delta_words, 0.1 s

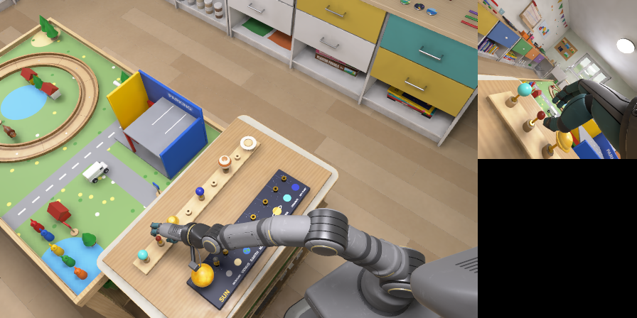R -271 1104 426, -44 88 17, -82 -47 32, 31, tips 12 18 104, 18 61 105, 3 61 105. Base. Camera 1970, -3 85 53, 100 4 0

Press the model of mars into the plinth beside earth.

R left 1 down 2 away 1 tipaway 0 close 1t500500500i500500500m500500500 B500500500
